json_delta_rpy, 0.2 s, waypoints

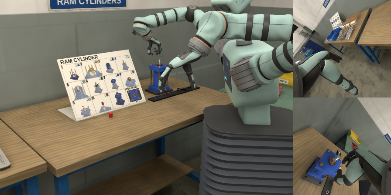R 449 -438 223, 1 -1 -100, -84 -54 0, 12, tips 14 22 90, 14 56 91, 5 37 60. L 328 436 309, 0 0 -100, -94 -35 0, 81, tips 13 10 103, 18 -89 104, 3 -90 105. Base. Camera 346 1295 576, 8 -94 -33, -100 -9 1

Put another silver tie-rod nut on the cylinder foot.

{"right": {"position": {"x": -26.9, "y": 51.7, "z": -7.3}, "rotation": {"roll": 0.6, "pitch": 0.4, "yaw": 15.5}, "thumb": {"thumb_x": 0.1, "thumb_y": 0.1, "thumb_z": 0.0}, "index": {"index_x": 0.0, "index_y": -0.6, "index_z": -0.3}, "middle": {"middle_x": 0.0, "middle_y": -0.6, "middle_z": 2.5}}, "left": {"position": {"x": -0.2, "y": 0.2, "z": -0.1}, "rotation": {"roll": 0.0, "pitch": -0.1, "yaw": 0.0}}, "base": {"forward": 0.0, "left": 0.1, "turn_left": 0.0}}
